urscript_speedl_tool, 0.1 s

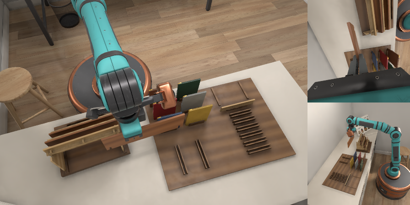R -75 635 270, 1 100 0, -31 1 95, 5. Base. Camera 930, -1 86 50, 100 1 0

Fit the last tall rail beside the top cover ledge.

speedl(in_tool([0.223, 0.057, -0.022, 0.01, 0.01, -0.05]), a=5)
rq_move(255)
set_base([0.000, 0.000, 0.00])
